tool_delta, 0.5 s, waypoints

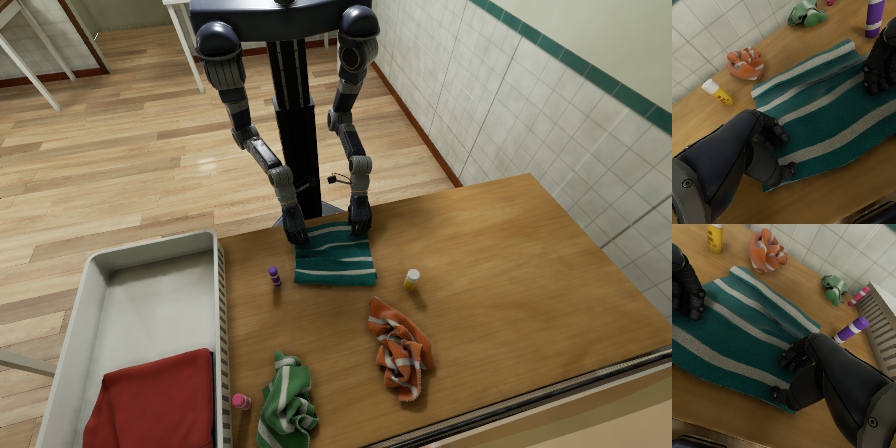R -123 915 626, 18 98 2, 19 -1 -98, 33, tips 15 23 124, 21 71 125, 4 70 125, -13 71 121, -28 74 109. L 49 915 660, -17 99 -4, -19 1 98, 33, tips 15 -23 124, 21 -71 125, 4 -71 125, -12 -72 122, -28 -74 109. Base. Camera 1733, -1 80 59, 100 1 0

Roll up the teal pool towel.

R500499504501500500484t500507500i500489500m500493500r500491500l500491500 L500501503499500500486t500493500i500508500m500508500r500509500l500510500 B500500500
